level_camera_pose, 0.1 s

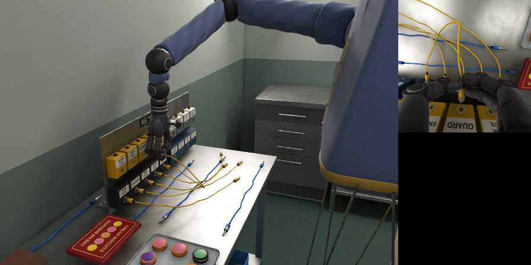R -154 519 1148, -3 100 2, -37 0 -93, 1, tips 0 -15 158, 15 5 160, -15 12 160. Base. Camera 689, -1 35 94, 100 2 0
R462630537497600502463500407001t500500500i500500500m500500500 B500500500

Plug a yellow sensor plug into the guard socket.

R459631538496600502463500407000t500507496i500495497m500494497
